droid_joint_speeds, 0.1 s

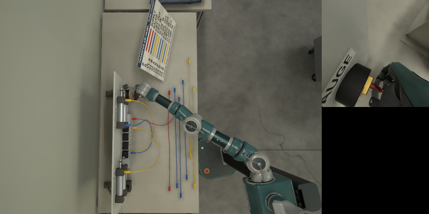R joints 77 44 -106 3 -60 64 -114, 607 -623 48, 41 46 -79, -14 -82 -56, 0, tips 17 36 105, 18 57 108, 7 45 63, -10 43 56, -20 38 54. Torso joints 724. Camera 467 -436 1320, -1 -7 -100, -98 18 0

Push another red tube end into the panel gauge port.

[0.16, 0.22, -0.82, 0.44, 0.71, -0.24, 0.10, 1.00, 0.000, 0.000, 0.000, 0.000, 0.000, 0.000, 0.000, 0.000, 0.000, 0.000, 0.000, 0.000, 0.000, 0.000, 0.000, -0.016]
